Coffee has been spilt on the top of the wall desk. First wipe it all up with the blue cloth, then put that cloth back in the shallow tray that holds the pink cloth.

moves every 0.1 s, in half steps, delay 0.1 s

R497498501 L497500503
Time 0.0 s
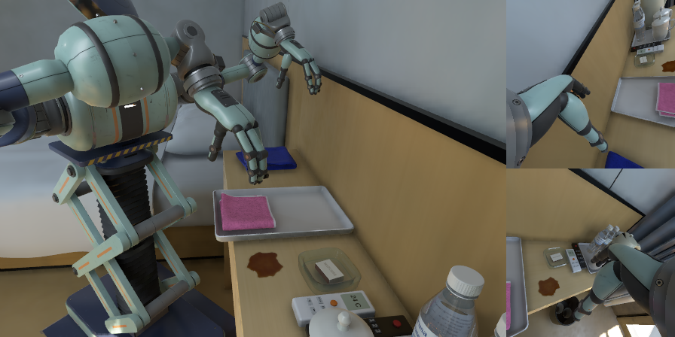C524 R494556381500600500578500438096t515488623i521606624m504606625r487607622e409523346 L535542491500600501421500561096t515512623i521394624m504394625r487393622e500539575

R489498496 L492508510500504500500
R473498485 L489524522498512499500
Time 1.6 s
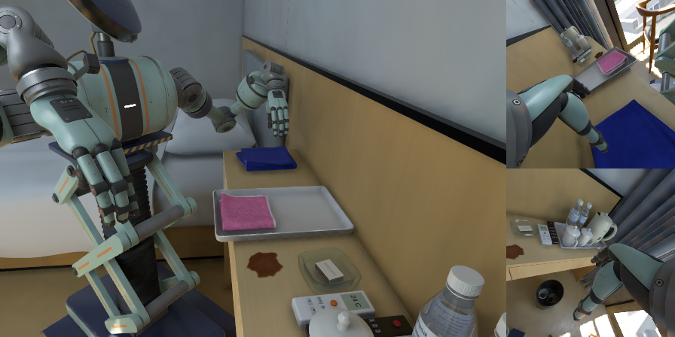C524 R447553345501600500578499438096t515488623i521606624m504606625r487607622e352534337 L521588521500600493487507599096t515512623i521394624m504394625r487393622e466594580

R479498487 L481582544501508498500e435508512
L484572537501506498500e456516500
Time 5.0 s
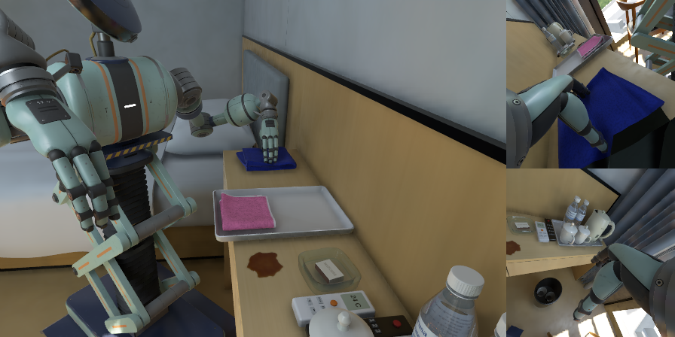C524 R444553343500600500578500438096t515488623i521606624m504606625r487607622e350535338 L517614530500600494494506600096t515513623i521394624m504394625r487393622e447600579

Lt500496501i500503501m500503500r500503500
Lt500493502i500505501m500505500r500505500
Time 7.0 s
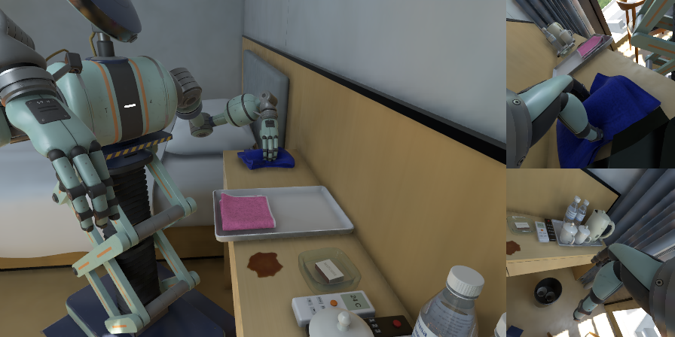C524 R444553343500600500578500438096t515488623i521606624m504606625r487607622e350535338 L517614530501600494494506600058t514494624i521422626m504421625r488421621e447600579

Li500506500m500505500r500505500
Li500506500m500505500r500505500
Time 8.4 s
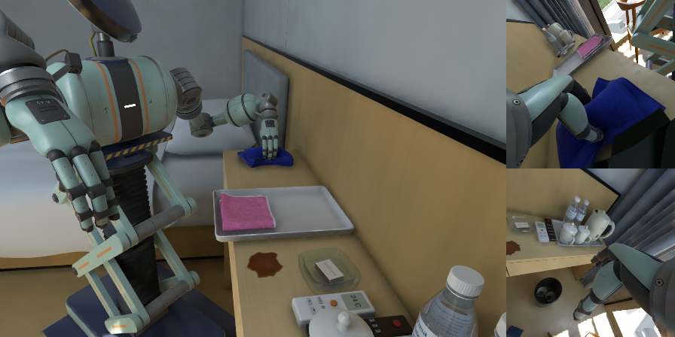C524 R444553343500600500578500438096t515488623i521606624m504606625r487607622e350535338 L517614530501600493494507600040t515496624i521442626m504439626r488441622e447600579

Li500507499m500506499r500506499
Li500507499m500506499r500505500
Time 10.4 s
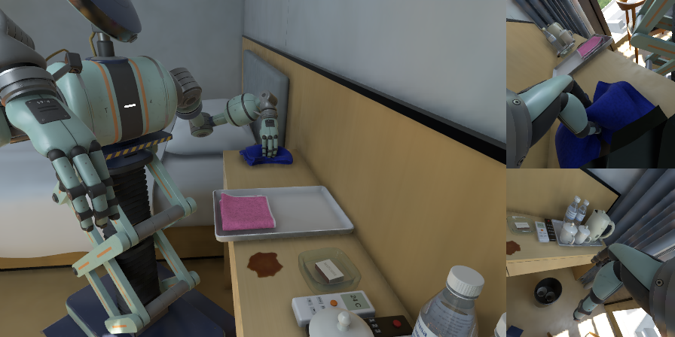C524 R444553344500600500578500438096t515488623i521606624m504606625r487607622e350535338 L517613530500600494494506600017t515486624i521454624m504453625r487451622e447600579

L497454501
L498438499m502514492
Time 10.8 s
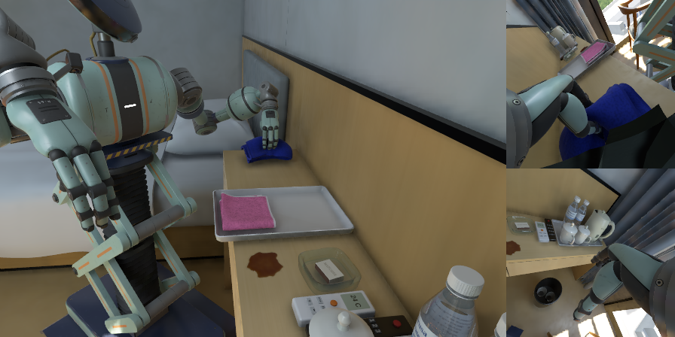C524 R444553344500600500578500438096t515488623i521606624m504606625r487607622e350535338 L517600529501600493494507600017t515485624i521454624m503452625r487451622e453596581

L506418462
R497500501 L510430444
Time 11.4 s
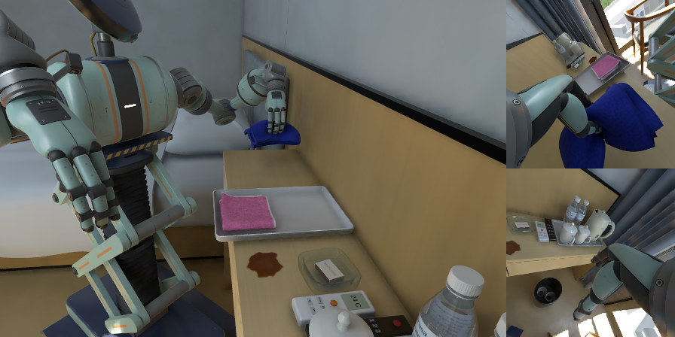C524 R444553343500600500578500438096t515488623i521606624m504606625r487607622e350535338 L521583511500600494494506600017t515485624i521454624m503453626r487451622e473585582

L504490476
hold
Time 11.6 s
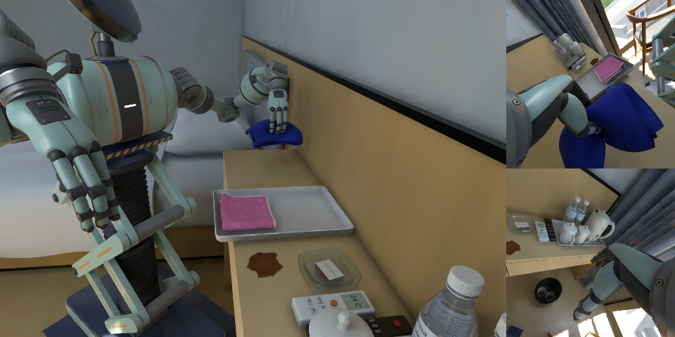C524 R444553343500600500578500438096t515488623i521606624m504606625r487607622e350535338 L522582508500600494494506600017t515485624i521454624m503452626r487451622e474584582

hold
hold
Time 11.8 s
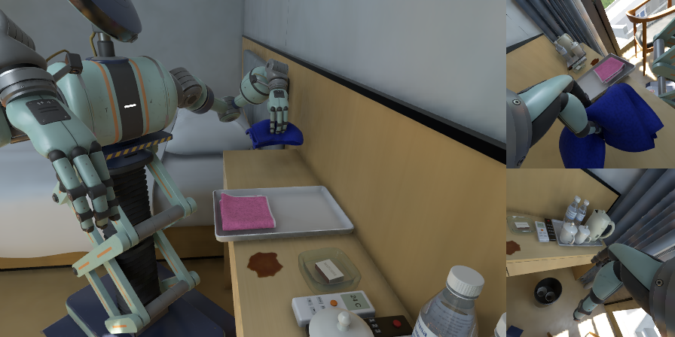C524 R444553344500600500578500438096t515488623i521606624m504606625r487607622e349535338 L522582508500600493494507600017t515485624i521454624m503452626r487451622e475583582

hold
hold
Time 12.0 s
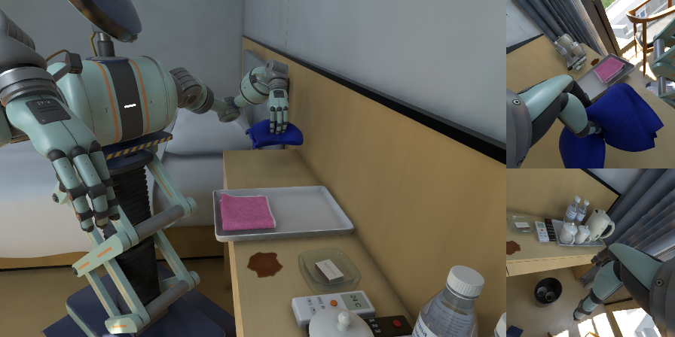C524 R444553344500600500578500438096t515488623i521606624m504606625r487607622e349535338 L522582508500600493494507600017t515485624i521454624m503452626r487451622e475583582

hold
hold
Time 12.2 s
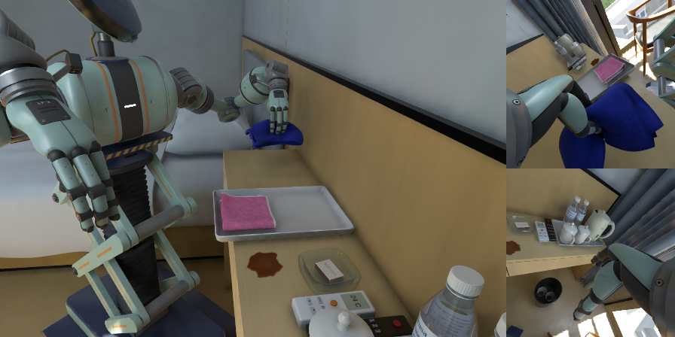C524 R444553343500600500578500438096t515488623i521606624m504606625r487607622e349535338 L522582508501600493494507600017t515485624i521454624m503452626r487451622e475583582

hold
hold
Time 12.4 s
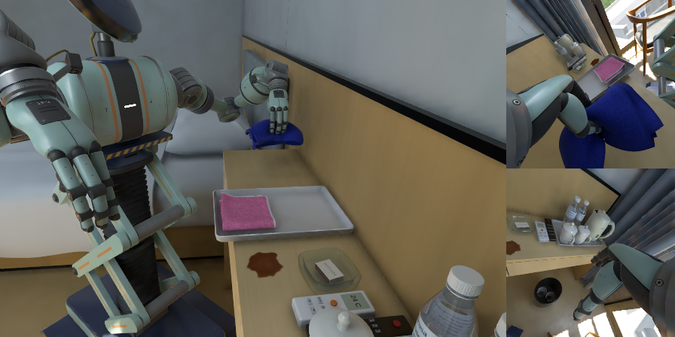C524 R444553343500600500578500438096t515488623i521606624m504606625r487607622e350535338 L522582508501600493494507600017t515485624i521454624m503452626r487451622e475583582

Le518492496
Le524506485
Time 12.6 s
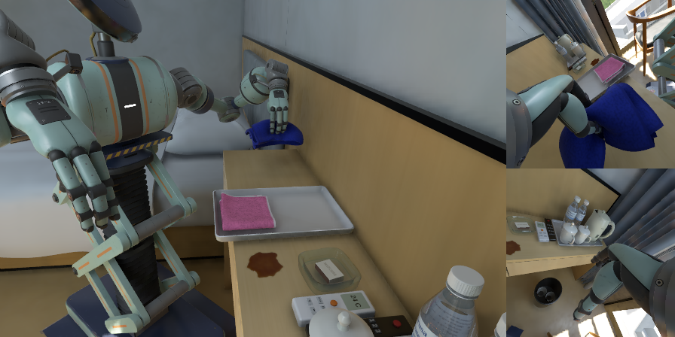C524 R444553343500600500578500438096t515488623i521606624m504606625r487607622e350535338 L522582508500600493494507600017t515485624i521454624m503452626r487451622e475584582

Le528518478
Le530520474
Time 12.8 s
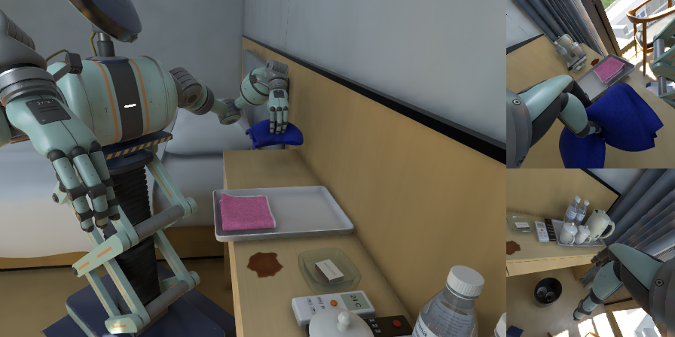C524 R444553344500600500578500438096t515488623i521606624m504606625r487607622e349535338 L522582508501600493494507600017t515485624i521454624m503452626r487451622e477587579

Le530520472
Le528522471
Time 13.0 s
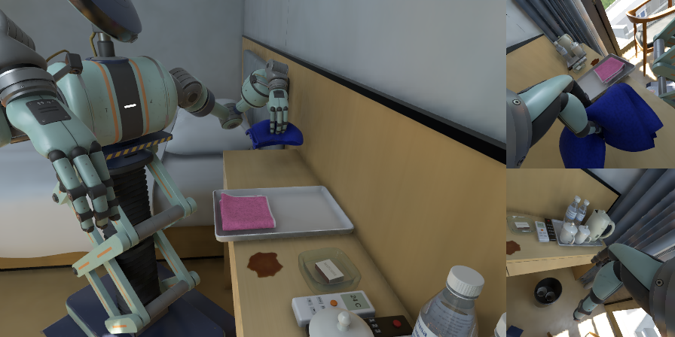C524 R444553343500600500578500438096t515488623i521606624m504606625r487607622e349535338 L522582508500600493494507600017t515485624i521454624m503452626r487451622e477589578

Le530522468
Le530520468
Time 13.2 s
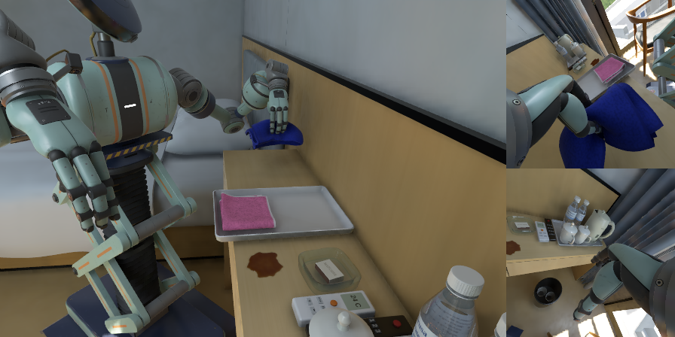C524 R444553344500600500578500438096t515488623i521606624m504606625r487607622e349535338 L522582508501600493494507600017t515485624i521454624m503452626r487451622e479592574

Le530520466
Le531520462
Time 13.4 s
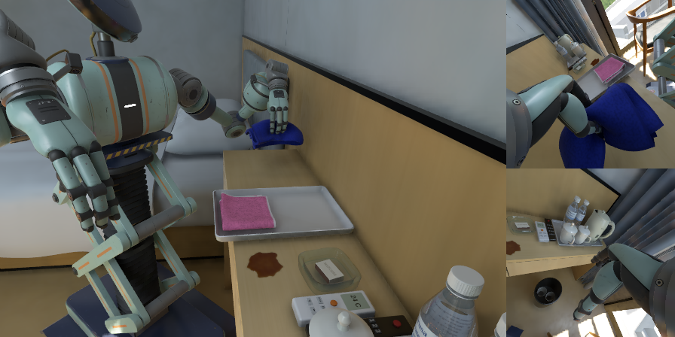C524 R444553344500600500578500438096t515488623i521606624m504606625r487607622e349535338 L522582508501600493494507600017t515485624i521454624m503452626r487451622e483597569

L499498497e528516465
L501498477500496500500e523494489
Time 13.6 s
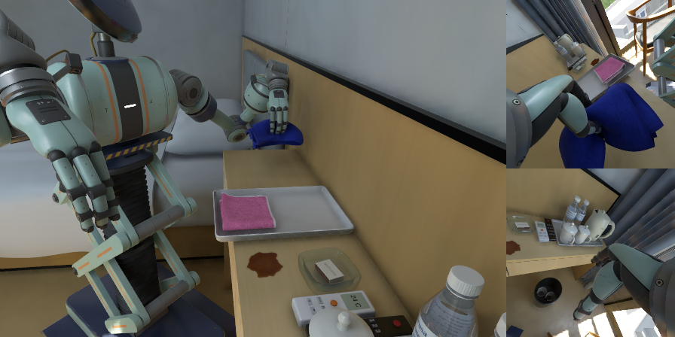C524 R444553343500600500578500438096t515488623i521606624m504606625r487607622e349535338 L522582508501600493494507600017t515485624i521454624m503452626r487451622e484599567

L502498454500490500500e520480502
L503500434500488500500e529472501
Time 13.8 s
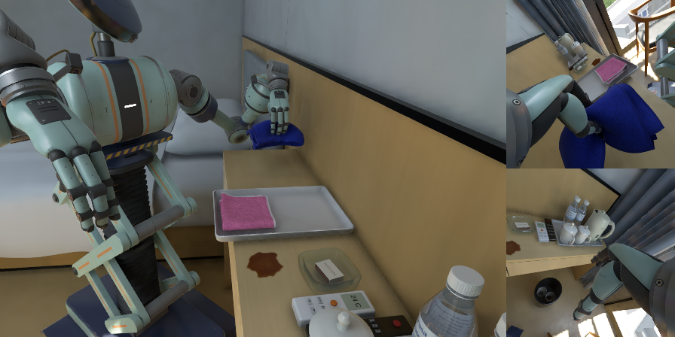C524 R444553344500600500578500438096t515488623i521606624m504606625r487607622e349535338 L522582503501600493491507599017t514485624i521454624m503452626r487451622e486599565

L506500418500486500500
L507500403498484499500
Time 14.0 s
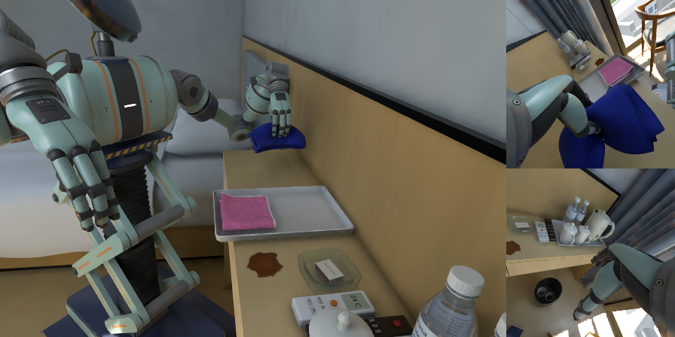C524 R444553344500600500578500438096t515488623i521606624m504606625r487607622e349535338 L523582494501600494486506599017t514485624i521454624m503452626r487451622e489596565

L506500399498484499500
L503500402498486499500t507449481
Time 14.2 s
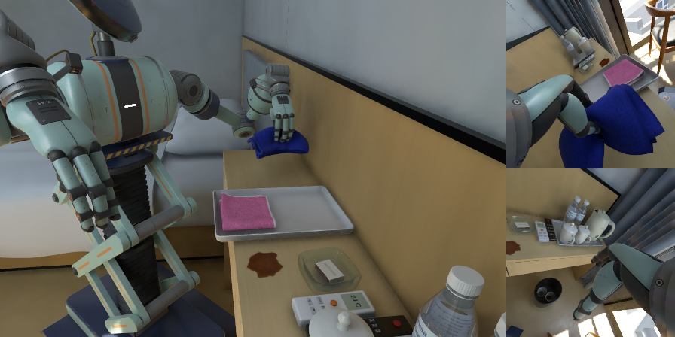C524 R444553343500600500578500438096t515488623i521606624m504606625r487607622e349535338 L524582486501600494482506598017t513485624i521454624m503452626r487451622e492594565

L499500407498486499500e564440477
L495500412498486499500e563454462
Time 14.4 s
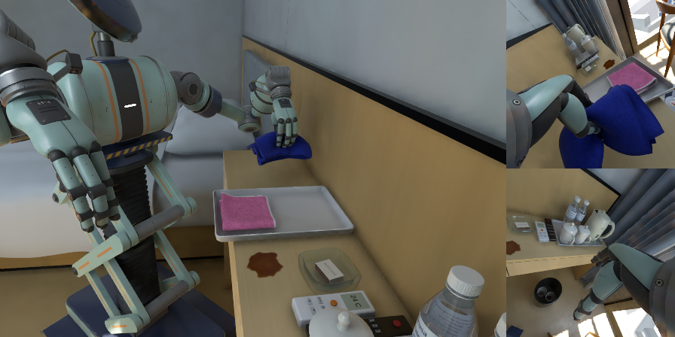C524 R444553343500600500578500438096t515488623i521606624m504606625r487607622e349535338 L524582472501600494476506597017t512485624i521454624m503452626r487451622e501584563

L493500411498486499500e564474439
L490500408498482499500e564500409
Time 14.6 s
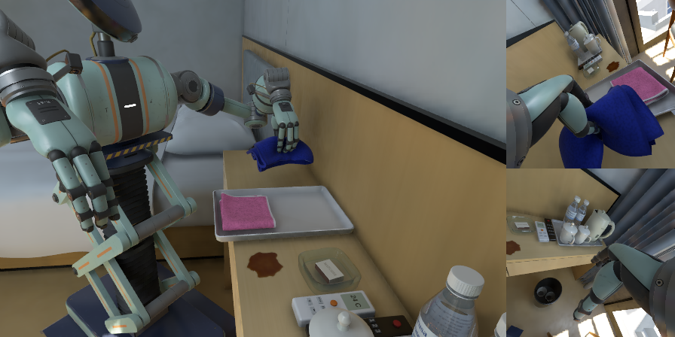C524 R444553344500600500578500438096t515488623i521606624m504606625r487607622e349535338 L524583463502600494471506595016t512485624i521454624m503452626r487451622e507581558

L486500401498474499500
L484498396498470499500
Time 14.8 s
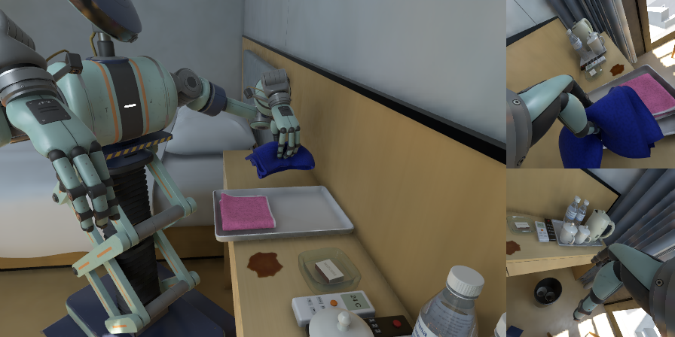C524 R444553344500600500578500438096t515488623i521606624m504606625r487607622e349535338 L523583453502600495462506592016t511484624i521454624m503452626r487450623e514582547

L480496394498470499500
L476498395498472499500r502508496
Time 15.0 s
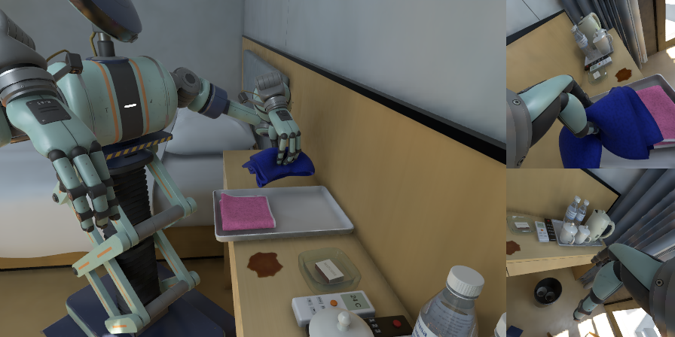C524 R444553343500600500578500438096t515488623i521606624m504606625r487607622e349535338 L521583441503600495452506588016t510484624i521454624m503452626r487450623e518584531

L474498399498476499500t510450481
L474500399498478499500e508502372
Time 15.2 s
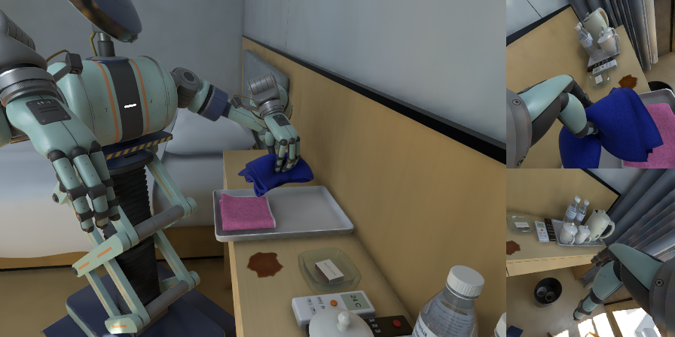C524 R444553343500600500578500438096t515488623i521606624m504606625r487607622e349535338 L519583430504600495445507583016t509484624i521454624m503452626r487451622e521585517

L475500397498478499500e508480387
L475500397500478500500e501476389
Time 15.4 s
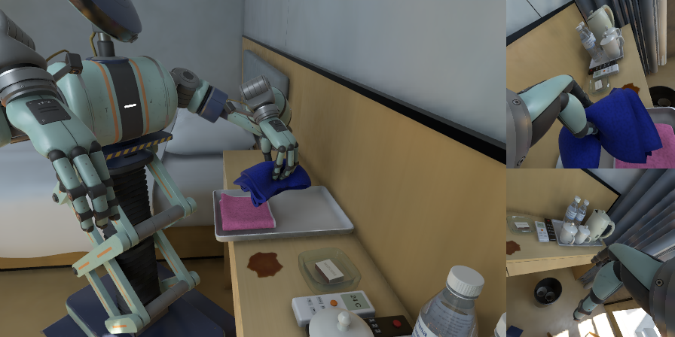C524 R444553344500600500578500438096t515488623i521606624m504606625r487607622e349535338 L516584418504600495438507578016t508484624i521454624m503452626r487451622e522583504

L477498398500478500500e489486387
L476502401498476499500e477492389
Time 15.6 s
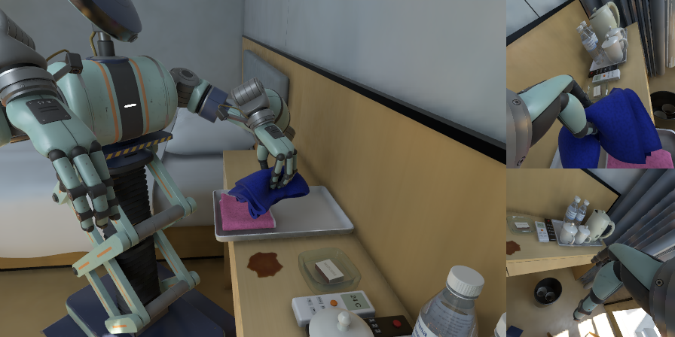C524 R444553343500600500578500438096t515488623i521606624m504606625r487607622e349535338 L515584410505600495434506575016t507484624i521455624m503452626r487451622e521582498

L477504410498470499500
L480514420500474500500
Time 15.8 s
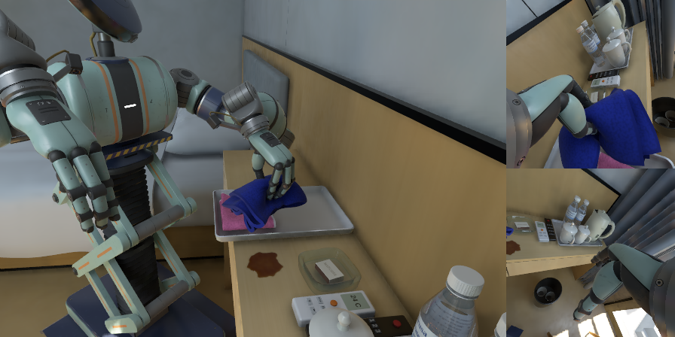C524 R444553343500600500578500438096t515488623i521606624m504606625r487607622e349535338 L512584397506600496425507566015t506484623i521455624m503452626r487451622e518580481

L481534422500484500500t513450481
L485558436498492499500e482500465
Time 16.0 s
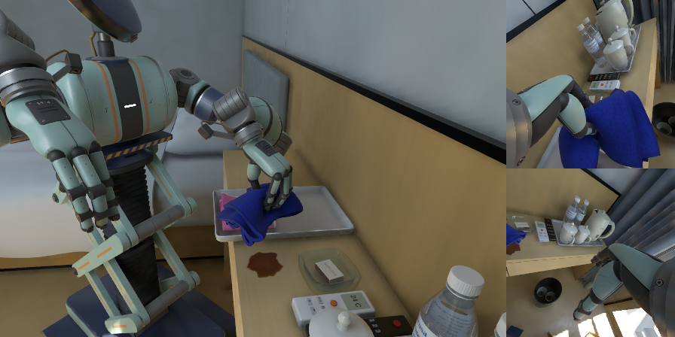C524 R444553343500600500578500438096t515488623i521606624m504606625r487607622e349535338 L510588388506600497421507561015t506484623i521455624m503452626r487451622e514580473

L488578458497496501500e492510493
L496582480
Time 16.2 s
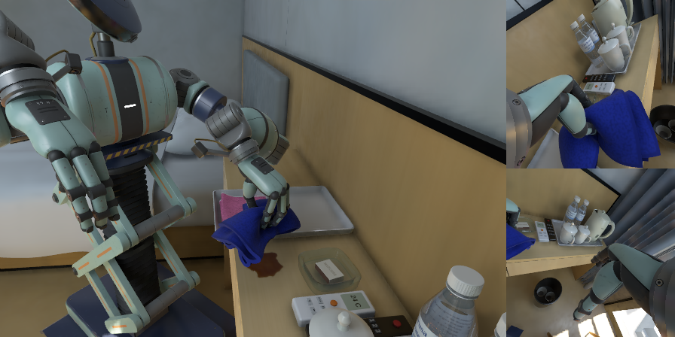C524 R444553343500600500578500438096t515488623i521606624m504606625r487607622e349535338 L509596383506600496420507559015t505484623i521455624m503452626r487451622e513580472

L497576495
L499558502
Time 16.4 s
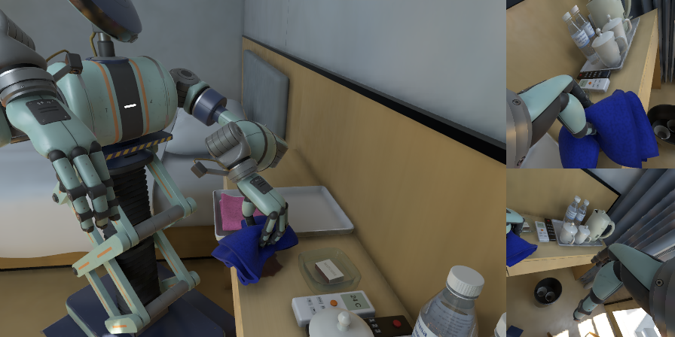C524 R444553344500600500578500438096t515488623i521606624m504606625r487607622e349535338 L509605382505600496420507560015t505484623i521455624m503452626r487451622e512584473

L499540502
L497522501
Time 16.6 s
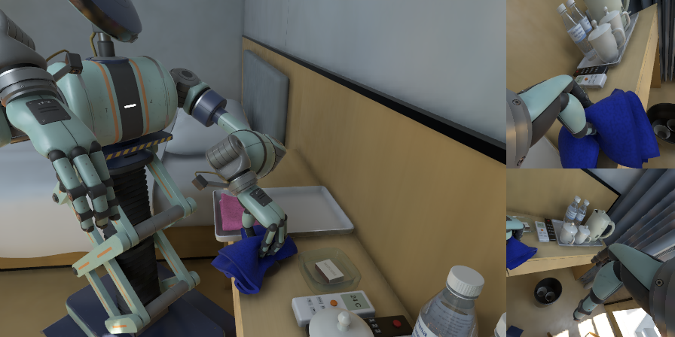C524 R444553343500600500578500438096t515488623i521606624m504606625r487607622e349535338 L509609382505600496420507560015t505484623i521455624m503452626r487451622e512586474

hold
hold
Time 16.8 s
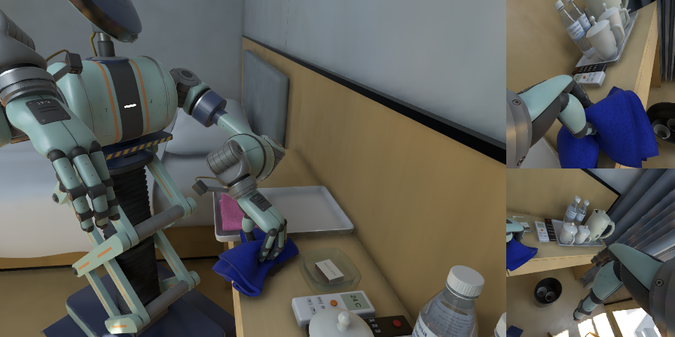C524 R444553343500600500578500438096t515488623i521606624m504606625r487607622e349535338 L509611382505600496420507560015t505484623i521455624m503452626r487451622e511588475

L499498504500498500500
hold
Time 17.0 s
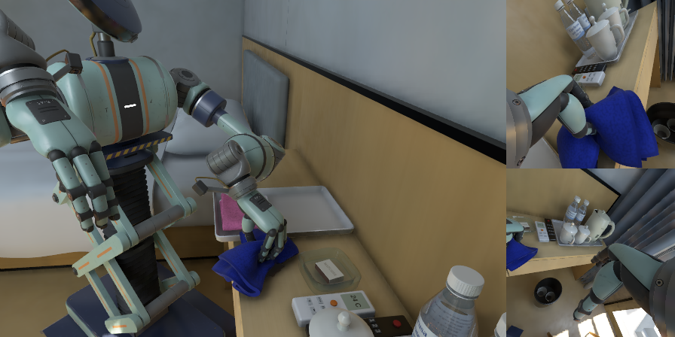C524 R444553343500600500578500438096t515488623i521606624m504606625r487607622e349535338 L509611382505600496420507559015t505484623i521455624m503452626r487451622e511588475

L497500501
hold
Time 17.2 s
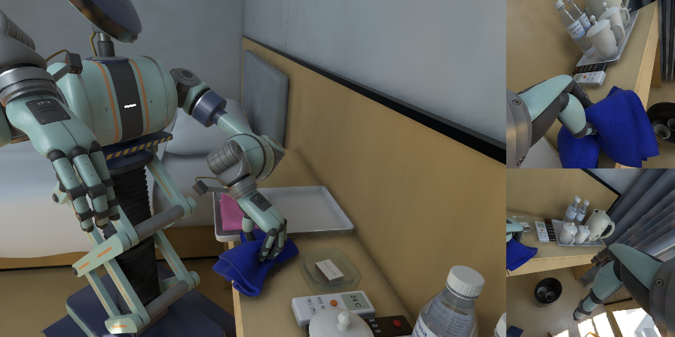C524 R444553343500600500578500438096t515488623i521606624m504606625r487607622e349535338 L509611382505600496420507559015t505484623i521455624m503452626r487451622e511588475

hold
hold
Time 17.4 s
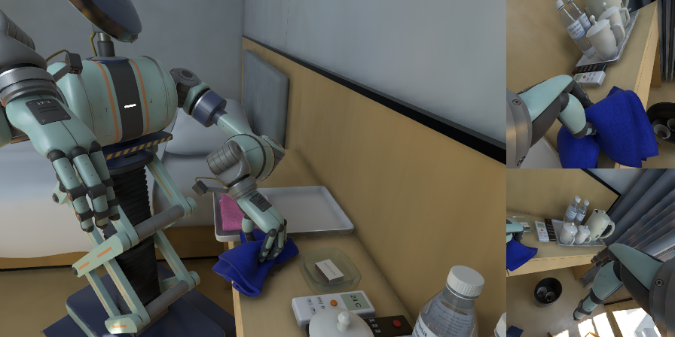C524 R444553343500600500578500438096t515488623i521606624m504606625r487607622e349535338 L509611382505600496420507559015t505484623i521455624m503452626r487451622e511588475

L498498506
L498502514
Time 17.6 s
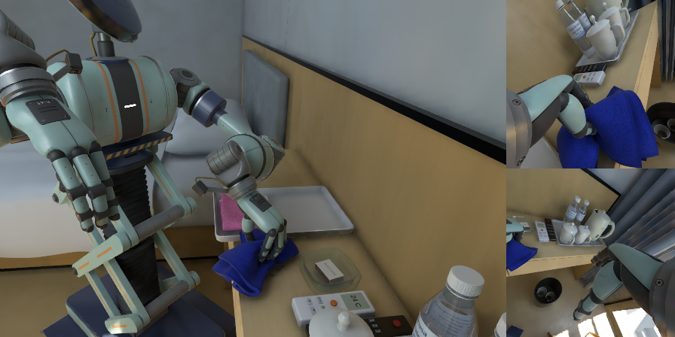C524 R444553343500600500578500438096t515488623i521606624m504606625r487607622e349535338 L509611382505600496420507559015t505484623i521456624m503452626r487451622e511588475

L501504523
L508502532
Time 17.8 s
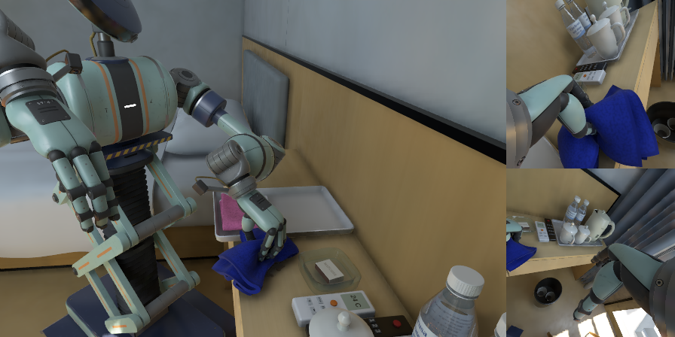C524 R444553343500600500578500438096t515488623i521606624m504606625r487607622e349535338 L509611385505600496420507559015t505484623i521456624m503452626r487451622e512589477

L521500532
L537502523
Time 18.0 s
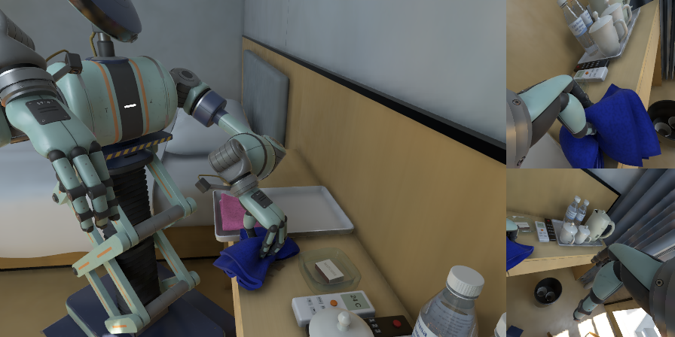C524 R444553343500600500578500438096t515488623i521606624m504606625r487607622e349535338 L511611388505600496420507559015t505484623i521456624m503452626r487451622e513589481

L544502506
L544500487
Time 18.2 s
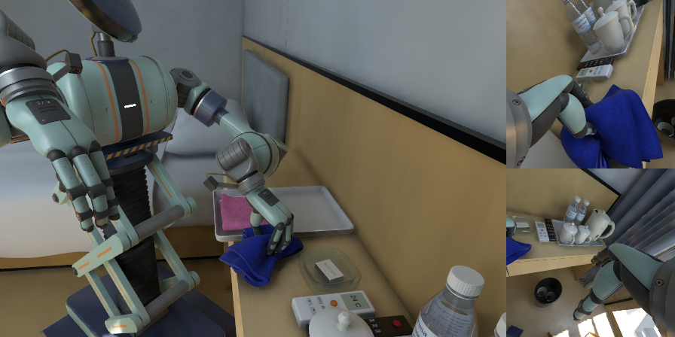C524 R444553344500600500578500438096t515488623i521606624m504606625r487607622e349535338 L516612389505600496420507559015t505484623i521456624m503452626r487451622e514589483

L533500469
L514500456
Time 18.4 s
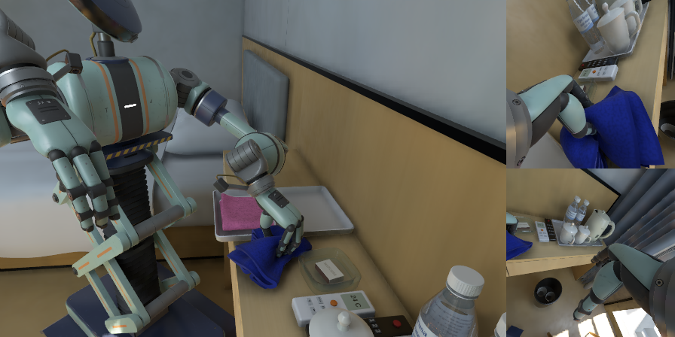C524 R444553344500600500578500438096t515488623i521606624m504606625r487607622e349535338 L520612387505600496420506559015t505484623i521456624m503452626r487451622e514588482

L497500453
L477500455
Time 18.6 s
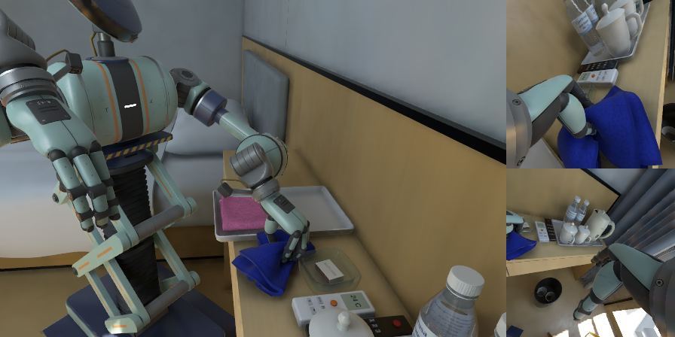C524 R444553344500600500578500438096t515488623i521606624m504606625r487607622e349535338 L521612380505600496420506559015t505484623i521455624m503452626r487451622e513587476

L463500465
L452502478
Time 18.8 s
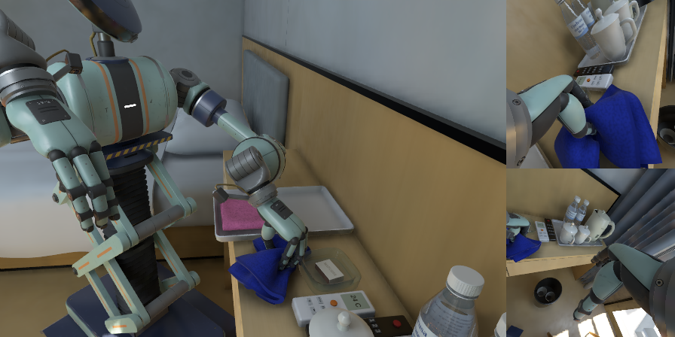C524 R444553344500600500578500438096t515488623i521606624m504606625r487607622e349535338 L517612376505600496420506559015t505484623i521456624m503452626r487451622e510586472

L449504496
L449504515
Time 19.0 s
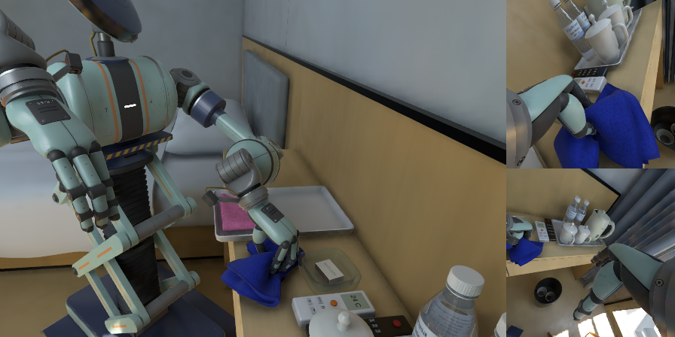C524 R444553343500600500578500438096t515488623i521606624m504606625r487607622e349535338 L512612375506600496420507559015t505484623i521456624m503452626r487451622e509587470

L458504531
L470506545
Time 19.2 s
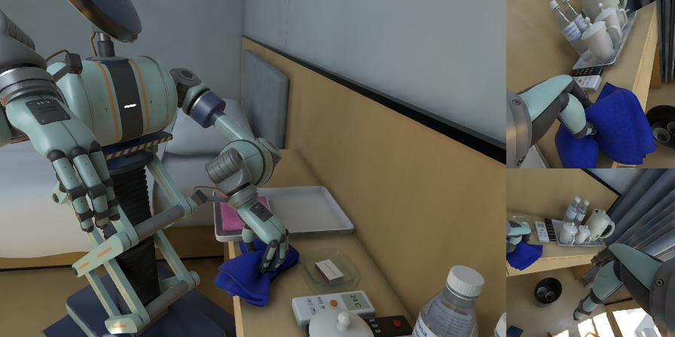C524 R444553343500600500578500438096t515488623i521606624m504606625r487607622e349535338 L508613377506600496420507559015t505484623i521456624m503452626r487451622e508588470

L488506551
L506506552
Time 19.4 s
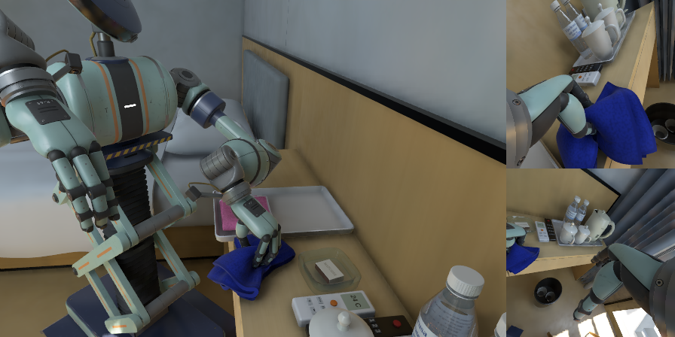C524 R444553343500600500578500438096t515488623i521606624m504606625r487607622e349535338 L506613381506600495420507559015t505484623i521456624m503452626r487451622e508590473

L522506547
L538504538
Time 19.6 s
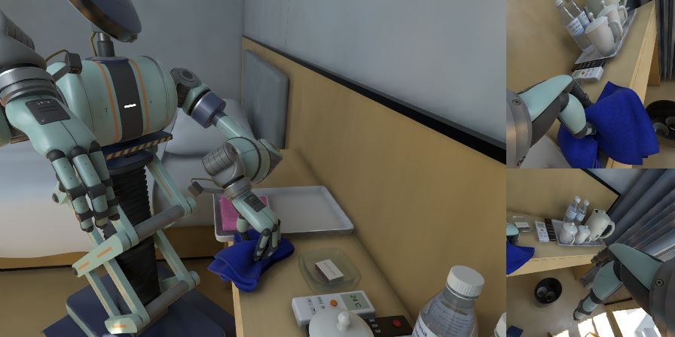C524 R444553343500600500578500438096t515488623i521606624m504606625r487607622e349535338 L507613386506600495420507559015t505484623i521456624m503452626r487451622e510592477

L547504524
R499498502 L553502505
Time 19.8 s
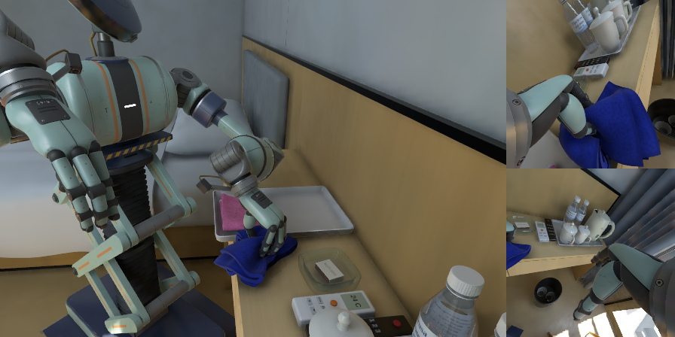C524 R444553344500600500578500438096t515488623i521606624m504606625r487607622e349535338 L511613389505600495420507559015t505484623i521456624m503452626r487451622e512592481

L549502487
L541502471
